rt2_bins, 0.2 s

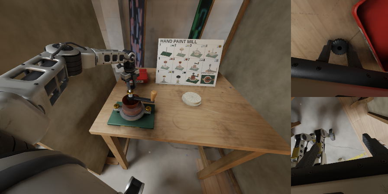R 269 -380 155, 0 0 -100, 0 -100 0, 110. L 566 348 14, 0 1 -100, 94 -33 0, 36. Base. Head 25 42. Camera 116 35 412, 67 31 -67, 42 -91 0

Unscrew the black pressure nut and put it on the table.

0 128 128 128 128 128 128 0 128 128 128 128 128 126 129 128 128 128 128 128
